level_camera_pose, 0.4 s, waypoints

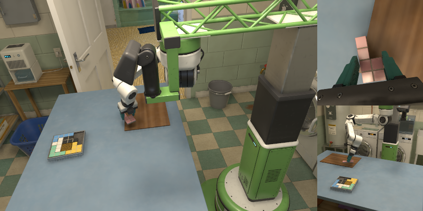R -232 781 1007, -19 92 35, 88 -1 48, 52. Base. Camera 1693, -4 59 81, 100 7 0
R442695502481592535588499548052 B500500500

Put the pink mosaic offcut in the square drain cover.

R431693498468592524559500581042
